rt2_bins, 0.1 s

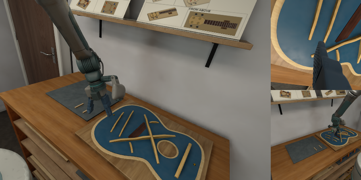R 498 -59 127, 15 -34 -93, 20 -91 36, 90. Base. Camera 88 -383 548, 79 39 -47, 51 -85 14

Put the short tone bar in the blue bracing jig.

0 125 128 130 128 128 128 0 128 128 128
